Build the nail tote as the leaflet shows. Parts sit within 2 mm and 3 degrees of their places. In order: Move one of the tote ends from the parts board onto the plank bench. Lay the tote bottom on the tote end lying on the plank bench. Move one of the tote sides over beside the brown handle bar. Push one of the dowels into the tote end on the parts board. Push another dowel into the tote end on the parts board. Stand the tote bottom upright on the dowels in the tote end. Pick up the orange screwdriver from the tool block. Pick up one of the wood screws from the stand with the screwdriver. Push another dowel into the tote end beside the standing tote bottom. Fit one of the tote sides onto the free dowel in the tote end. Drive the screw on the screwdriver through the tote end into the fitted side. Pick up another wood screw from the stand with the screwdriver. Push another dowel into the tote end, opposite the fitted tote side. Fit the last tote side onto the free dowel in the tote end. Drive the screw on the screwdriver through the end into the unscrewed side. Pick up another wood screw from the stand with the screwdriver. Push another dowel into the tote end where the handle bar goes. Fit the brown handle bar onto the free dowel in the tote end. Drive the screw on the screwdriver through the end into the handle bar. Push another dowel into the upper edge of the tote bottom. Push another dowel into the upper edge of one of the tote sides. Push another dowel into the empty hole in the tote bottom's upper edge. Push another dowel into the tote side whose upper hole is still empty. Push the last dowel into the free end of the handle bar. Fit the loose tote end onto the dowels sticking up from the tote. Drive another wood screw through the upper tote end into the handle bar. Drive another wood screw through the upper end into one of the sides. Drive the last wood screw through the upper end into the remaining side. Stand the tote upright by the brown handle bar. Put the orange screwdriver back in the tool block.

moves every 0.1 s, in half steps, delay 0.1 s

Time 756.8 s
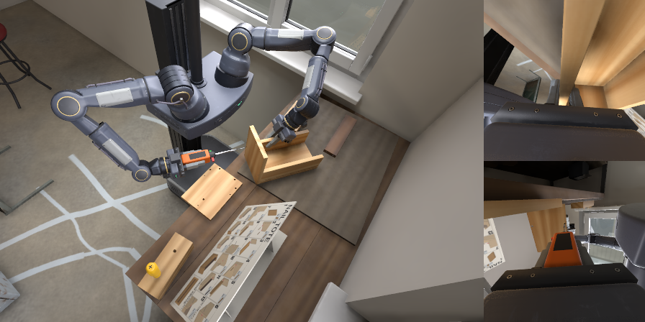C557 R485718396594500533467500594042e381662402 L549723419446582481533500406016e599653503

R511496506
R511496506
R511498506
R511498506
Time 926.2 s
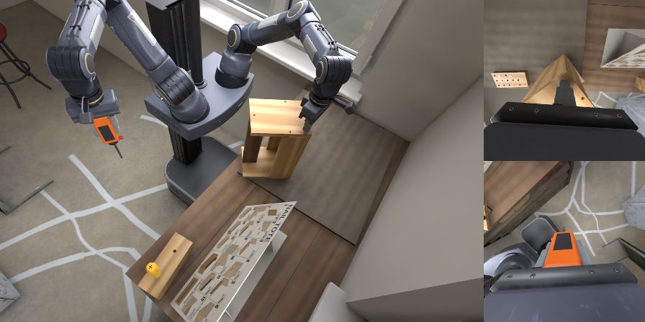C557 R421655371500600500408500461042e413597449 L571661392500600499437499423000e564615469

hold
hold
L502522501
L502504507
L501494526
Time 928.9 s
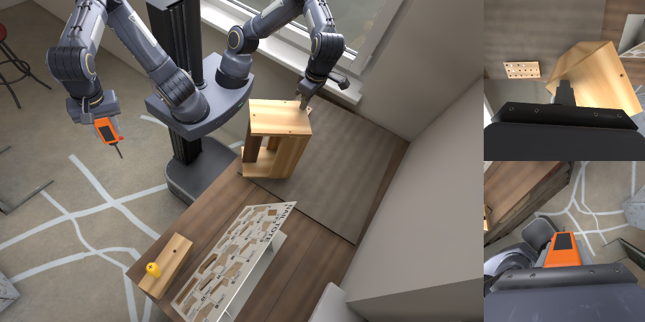C557 R421655371500600500408500461042e413597449 L570660415500600500437500423000e568605491

L503502416
L502506430
L502512449
L501522475
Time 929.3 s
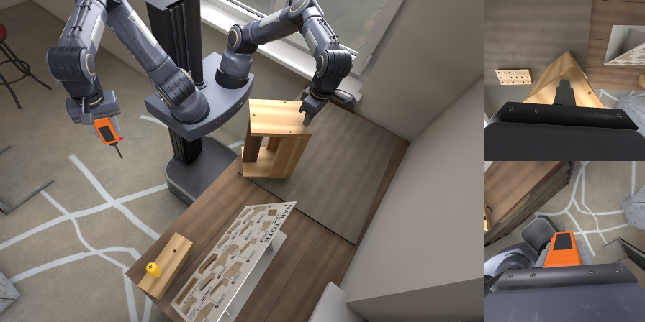C557 R421655371500600500408500461042e413597449 L571660395500600500437500423000e565613472

L500528494
L501536503
L501544503
L501546503
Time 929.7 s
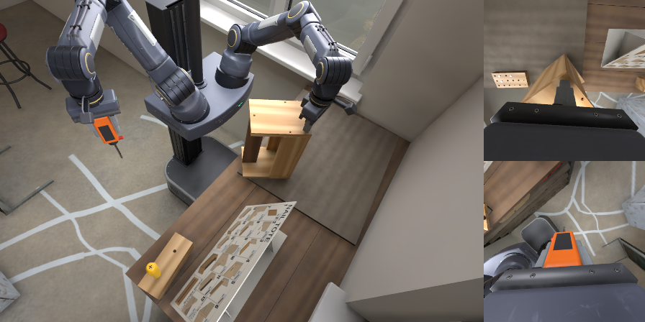C557 R421654371500600500408500461042e413597449 L571661391500600499437499423000e564615469

hold
hold
L501526503
L498508506
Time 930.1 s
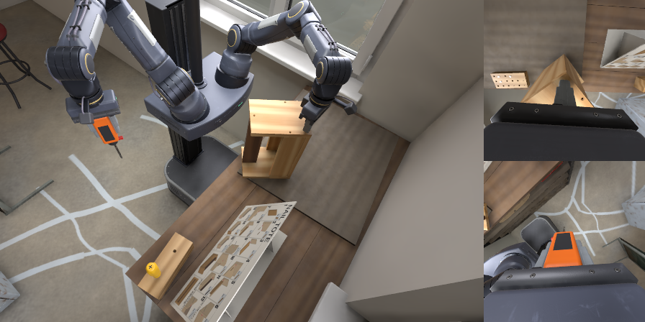C557 R421655371500600500408500461042e413597449 L571662391500600498437498423000e564615469

L483494511
L461484520
L434482529
L422490533e493470530
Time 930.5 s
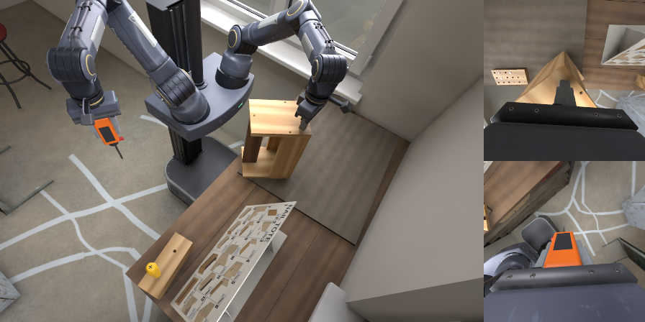C557 R422655370500600500408500461042e413597449 L566660393500600500437500423000e563613470

L415498534e492474527
L415500533e489474524
L415498533e484474520
L418498531
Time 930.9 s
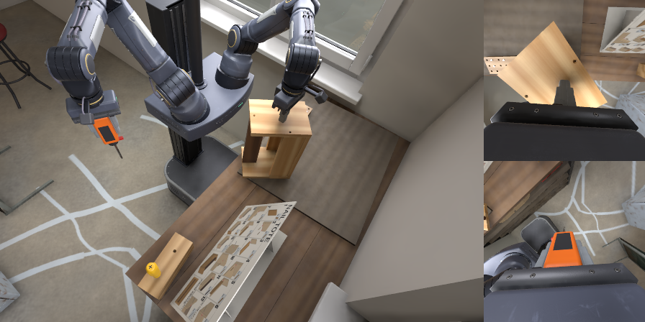C557 R421654371500600500408500461042e413597449 L549659399500600500437500423000e561607476

L432506528
L450514520
L472524513
L492530505
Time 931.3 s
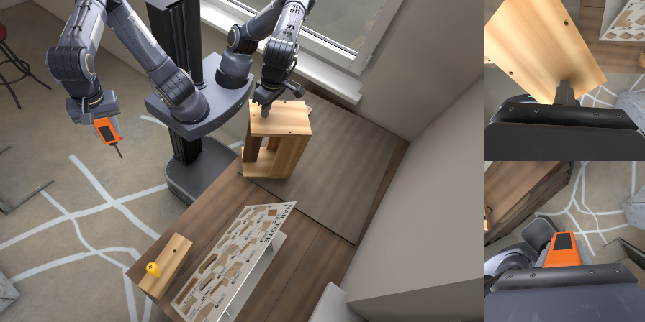C557 R421655371500600500408500461042e413597449 L536661404500600499437500423000e558603479

L499536504
L499544504
L499546504
hold
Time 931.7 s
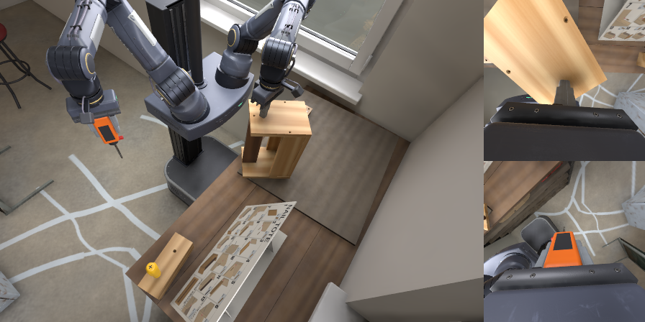C557 R421655371500600500408500461042e413597449 L535662404500600498437498422000e558602480

hold
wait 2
L500524504
R504496501 L502502505
R518498509502500501500 L502488505
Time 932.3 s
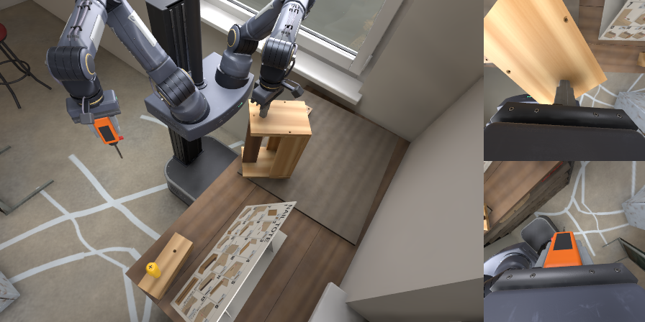C557 R421655371500600500408500461042e413597449 L535662404500600498437499422000e558603480

R539502521505498504500 L501474509
R570508536509496505500 L511460521
R593514547512496507500 L524454539497500501500
R608516555514496507500 L540462570496500500500e522474579
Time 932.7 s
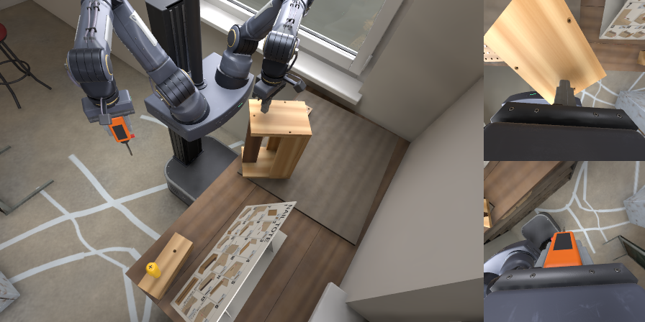C557 R431656375497600504409499459042e414597449 L537656406500600500437500423000e557601481

R608516559512496507500 L551478593494502500500
R609516564511496506500 L555494610496500499500
R607516569511496506500 L557502617497500497500
R601514572511496506500 L552514618500498496500
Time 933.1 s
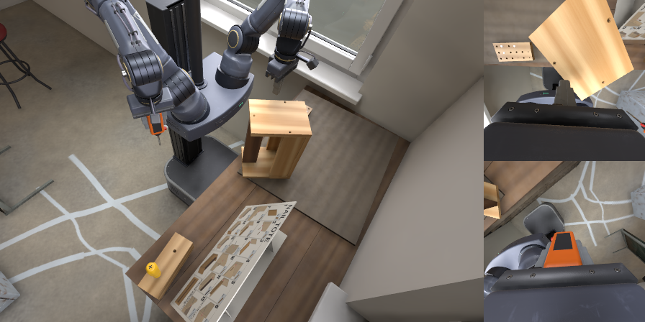C557 R454660387491599512410497457042e416595446 L547652425500600496436497423000e560595502

R600514575509494505500 L551522617500498494500
R597512579507494505500 L548532612502496494500
R594512580505494504500 L549536610500496496500
R595510582505494504500 L551540611498496499500
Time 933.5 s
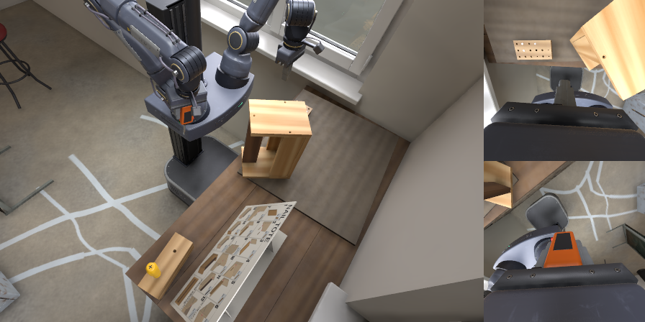C557 R474663402485597517412495453042e419592439 L558658449504600496438499422000e552590526

R593508583503496503500 L551540609497496501500
R593508583502496501500 L555538606495498502500
R593508583500496500500 L557534606492498504500
R595508582500496500500 L557530606492498504500
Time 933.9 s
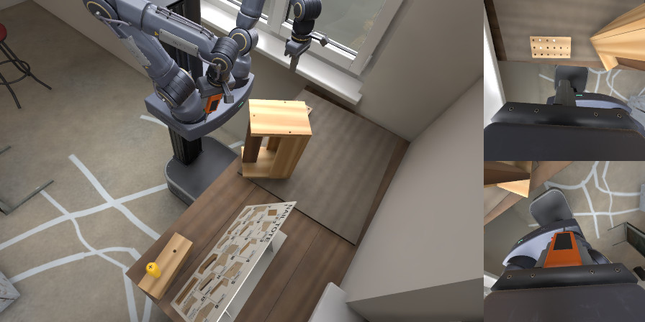C557 R493666419482597517414493450042e428589426 L569666471503600492440496420000e534588541

R597508579500496500500 L555528606492498504500
R603508574499498497500 L553530609491498501500
R607508574 L548534612492496499500
R609508568498500495500 L539540613493494491500
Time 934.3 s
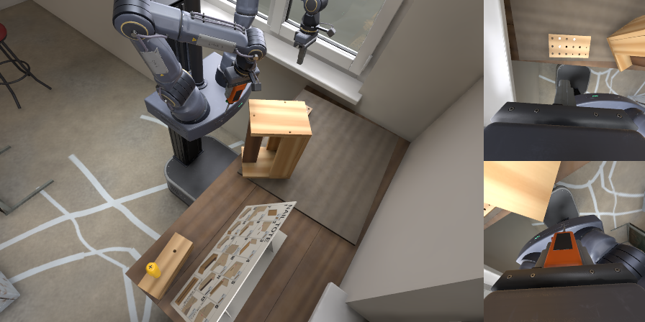C557 R513668435481597515415492448042e448588410 L580672493501599485441489420000e521587544

R609510562496500494500 L530546609495494483500
R614510555496502494500 L519556609497492473500e452498486
R614512549495504492500 L509558597498492470500
R616512543495504492500 L502550575498492470500
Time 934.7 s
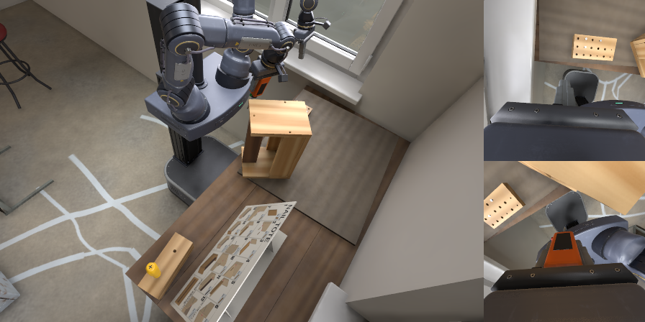C557 R535670447483598513415492449042e475592404 L586683516515597481445493417000e512587543

R619514542493506489500 L498536551500494477500
R621514536493508489500 L497518525500498487500
R622516533492508488500 L497506508
R624516529492508488500
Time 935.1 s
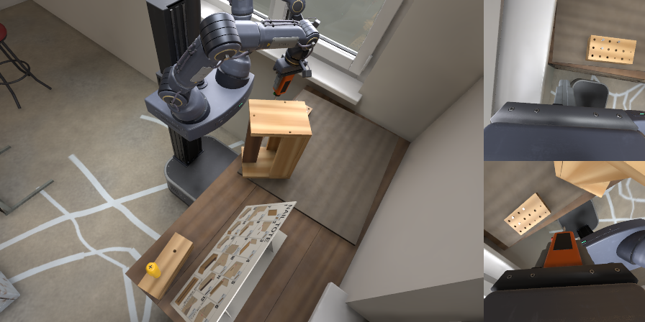C557 R560674455490599509412495453042e498598409 L586689525529594481447499415000e507587542

R624518527490508488500
R619520523490510488500
R608524521492510488500
R578532514495506492500
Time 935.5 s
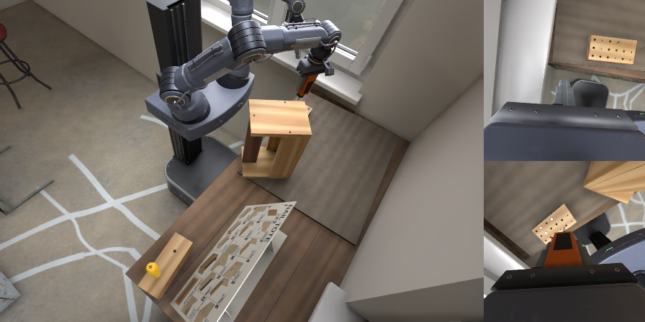C557 R582677460496600503410497458042e516608421 L586690525529594482447500415000e507587542

R548542507496504494500
R521540501
R505526498
R499512497
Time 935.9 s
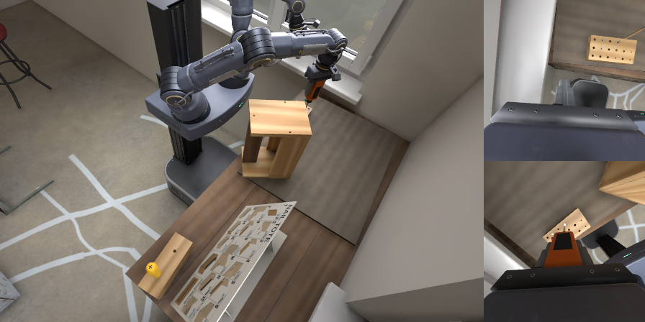C557 R593686463499600500408499461042e524615428 L586690525529594482447500415000e507587542

hold
hold
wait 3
R496496499 L496498499
R492496497 L493498495
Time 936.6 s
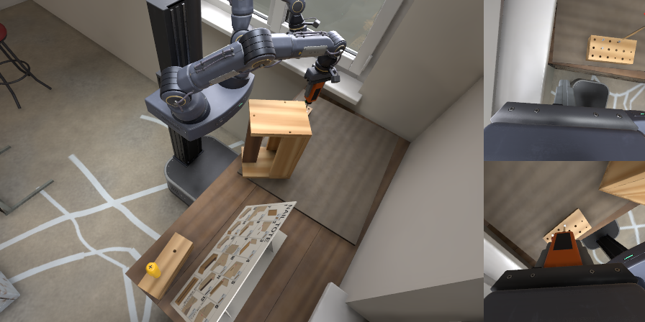C557 R593688462500600500408500461042e524616428 L586690525529594481447499415000e507587542

hold
hold
hold
R497506501
R499516504
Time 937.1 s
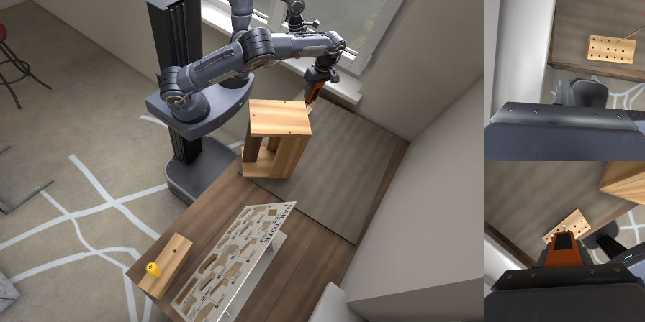C557 R593688462500600500408500461042e524615427 L586689524529594482447500415000e506587542

R499520504
R497516501
R496510499
R496508499
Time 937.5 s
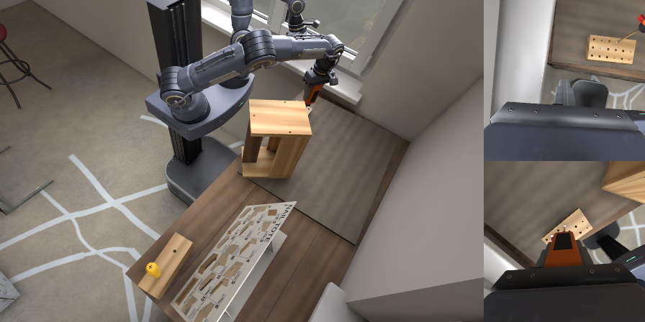C557 R593691463499600500408500461042e525617428 L586689524529594481447499415000e506587542

hold
hold
hold
hold
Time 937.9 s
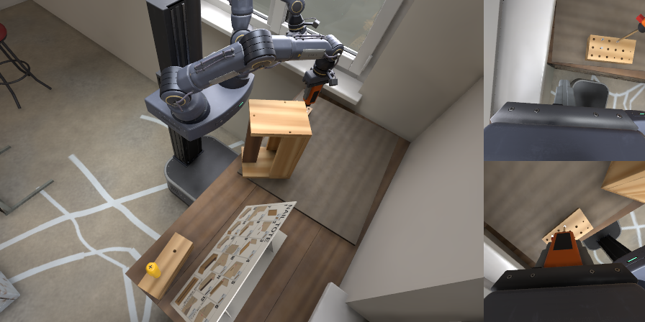C557 R593692463500600500408500461042e525616427 L586690524529594481447499415000e507587542

R494504498
R494500498
hold
hold
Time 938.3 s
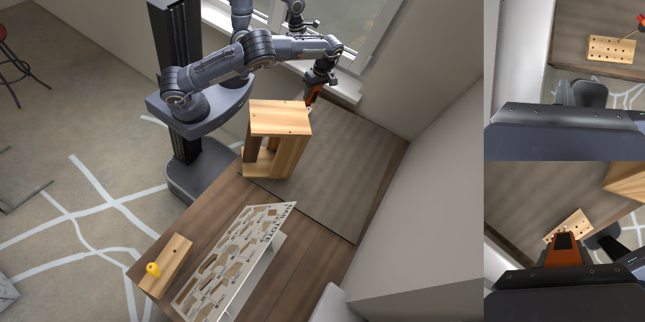C557 R593692463500600500408500461042e525616427 L586690524529594481447499415000e506587542

R496500499
hold
hold
R496496499
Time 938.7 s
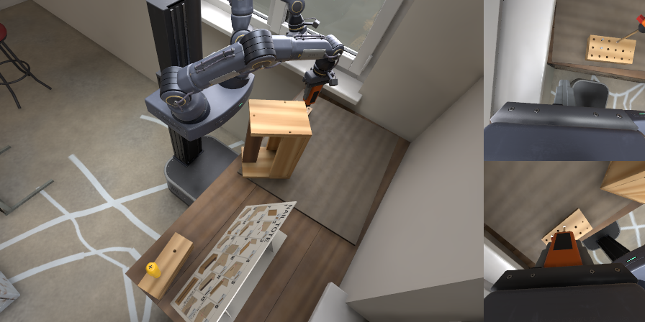C557 R593692463500600500408500461042e525617428 L586689524529594481447499415000e506587542

R496492499
R496484499
R498472499
R498456499
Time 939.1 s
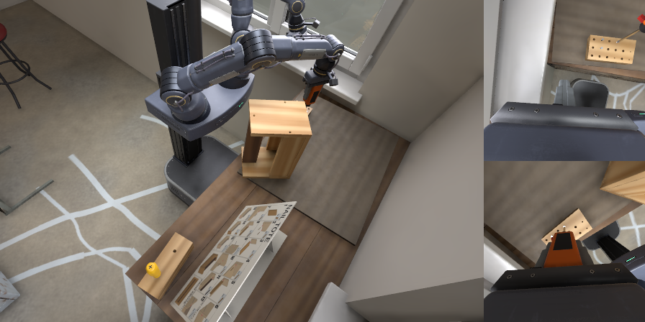C557 R593691462499600500408500461042e525616427 L586690524529594481447499415000e506587542

R498444499e492492499
R496442499
R496450499
R497468501
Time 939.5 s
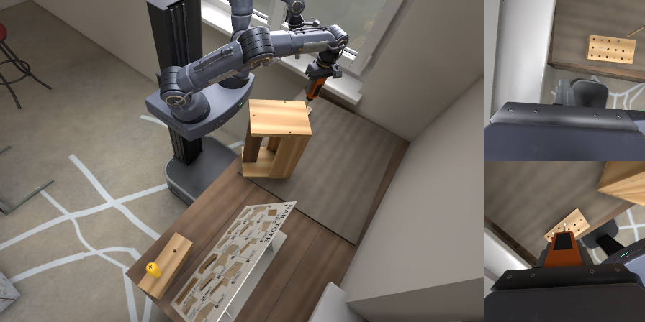C557 R593681462500600500408500461042e523614428 L586689524529594481447499415000e506588542

hold
hold
R496498499
R496500499
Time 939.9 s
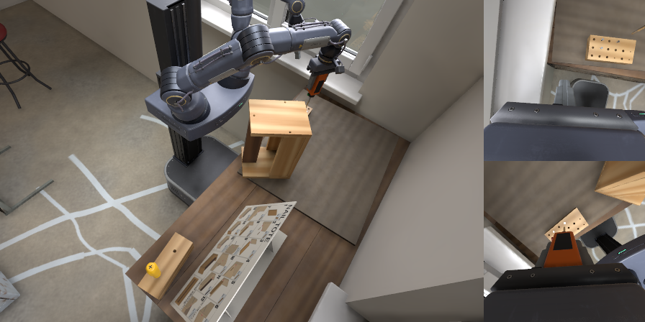C557 R593678462500600500408500461042e523614428 L586689524529594481447499415000e506588542

R496510499
R496522499
R496534500
R496540500
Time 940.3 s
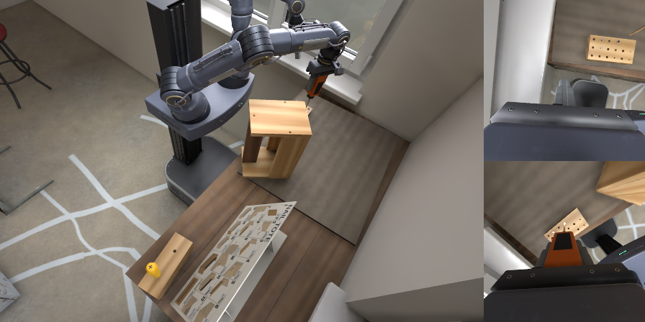C557 R593680462500600500408500461042e523614428 L586689524529594481447499415000e506587542

R496540499
R496536499
R497528501
R497518501
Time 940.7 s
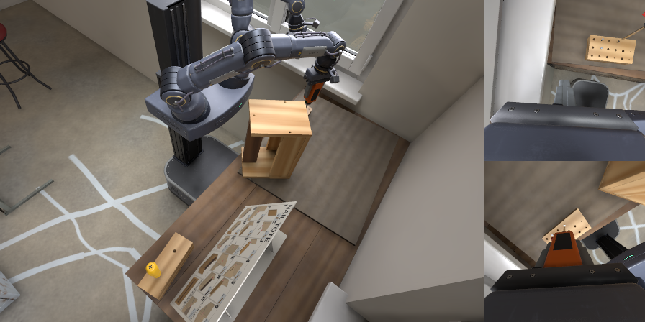C557 R593688462500600500408500461042e524616427 L586689524529594481447499415000e506587542

R496512500
R496508499
R496508499
hold
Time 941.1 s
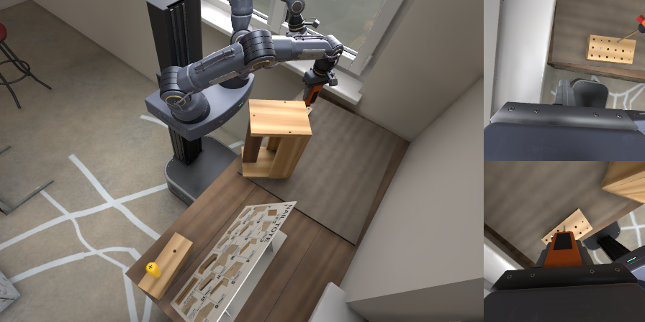C557 R593692463500600500408500461042e525616427 L586689524529594481447500415000e506587542

hold
hold
R496500500
R496498499
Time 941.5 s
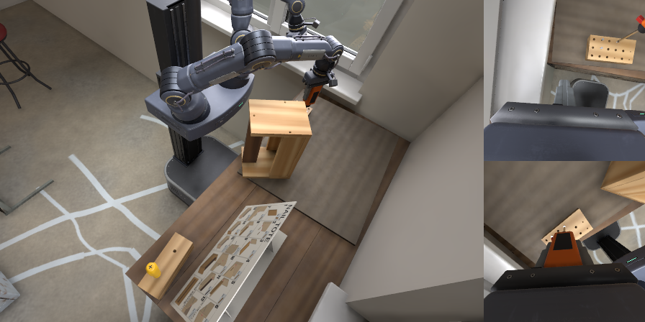C557 R593692462500600500408500461042e525617427 L586690524529594481447499415000e506587542

hold
R496496500
hold
hold
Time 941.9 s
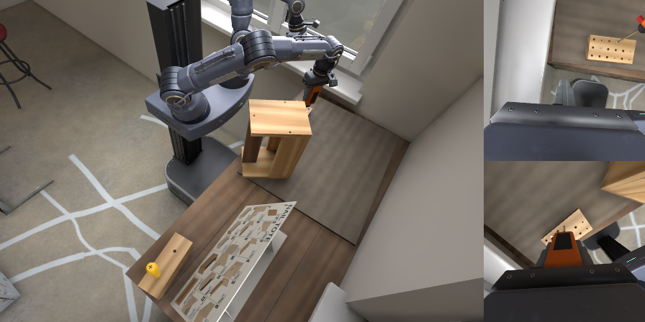C557 R593692462500600500408500461042e525617427 L586690524529594481447499415000e506588542

R498494499
R498490499
R498482499
R498472499
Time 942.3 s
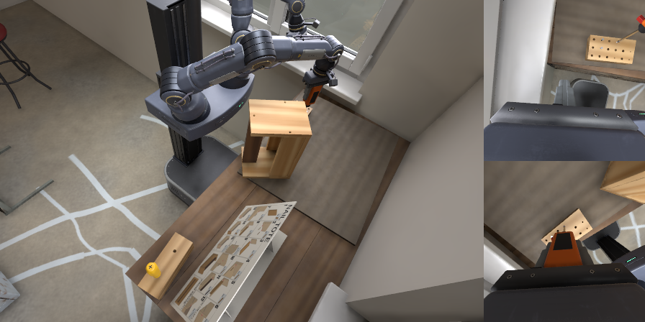C557 R593692462500600500408500461042e525617427 L586689524529594481447499415000e506588542

R498456499
R498444499
R496442500
R496450499
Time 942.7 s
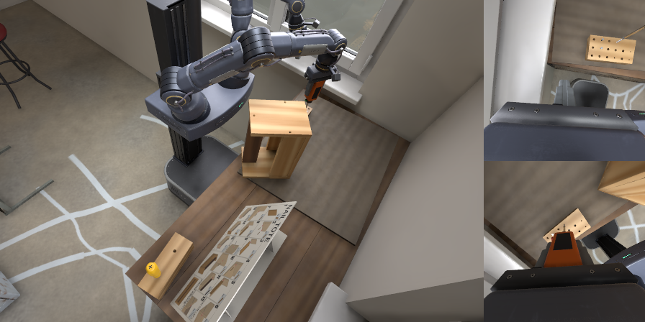C557 R593685462499600500408500461042e524615428 L586689524529594481447500415000e506588542

R498470499
hold
hold
hold
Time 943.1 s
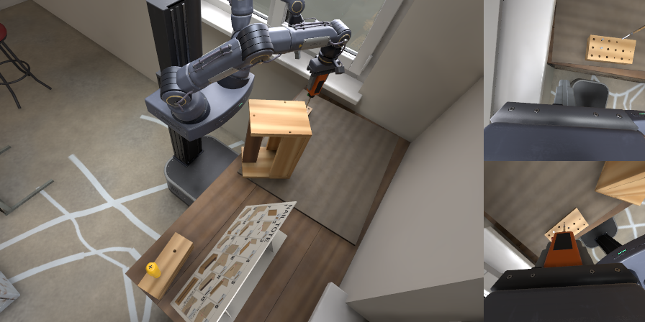C557 R593678462500600500408500461042e523613429 L586689524529594481447500415000e506587542

R490484492489502494500e489486500
R484468481477502487500e473468505
R473442469462504477500e451446518
R465422457451506471500
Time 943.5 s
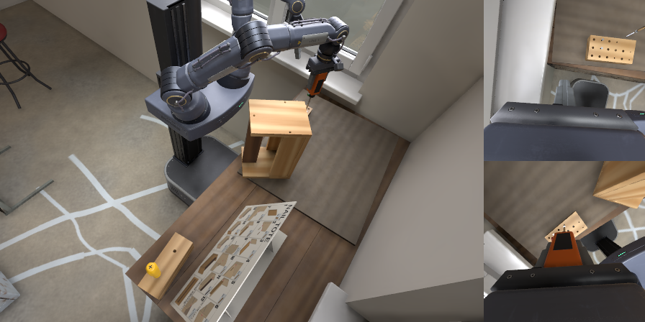C557 R592675461504600493408501461042e520610429 L586689524529594482447500415000e506587542

R457404448445506469500
R451392441443504468500
R448390440450504473500
R441386440455502473500
